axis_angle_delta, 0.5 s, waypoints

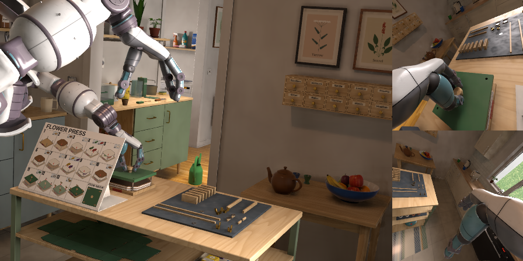R 393 -514 532, 1 -1 -100, 100 0 1, 119, tips 21 -14 152, 30 130 154, 6 130 155. L 556 347 96, 3 0 -100, -100 7 -3, 19, tips 21 -35 153, 34 -74 155, 9 -75 154. Base. Camera 69 -1783 687, 34 92 -18, 94 -33 8

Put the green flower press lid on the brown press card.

right position: 0.0 0.0 0.0; thumb: 0.0 0.0 0.0; index: 0.0 0.0 0.0; middle: 0.0 0.0 0.0
left position: 0.0 0.0 -2.3; rotation: 0.05 0.73 0.68 0.3; gripper: 0.4; thumb: 0.4 -2.7 -0.9; index: -0.3 1.7 -0.7; middle: -0.1 1.2 -0.5
base: 0.0 0.0 0.0
